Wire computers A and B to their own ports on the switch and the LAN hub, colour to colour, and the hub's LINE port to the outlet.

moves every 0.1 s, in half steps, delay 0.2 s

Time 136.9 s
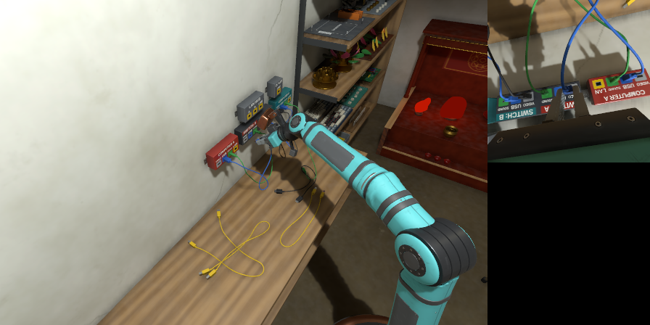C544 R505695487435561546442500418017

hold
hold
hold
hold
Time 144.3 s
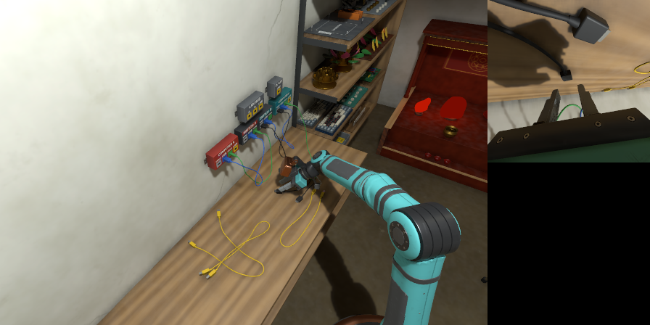C544 R526753471427567509487500401035

R500530498
hold
hold
hold
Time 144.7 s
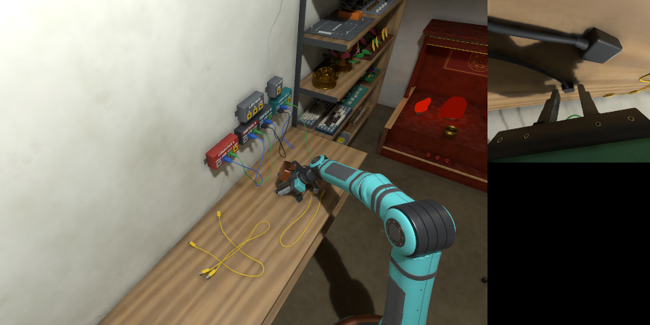C544 R526759471427567509487500401035

R502498498500502498465
hold
hold
hold
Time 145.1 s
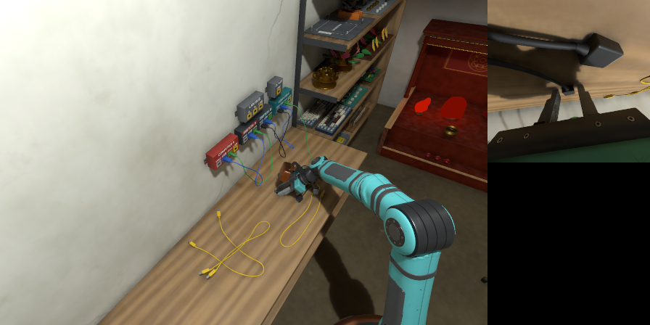C544 R526759471427568510486500401023

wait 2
R507464503506500501500
R515430508510504503500
R524392515516508502500
R529372518516510502500
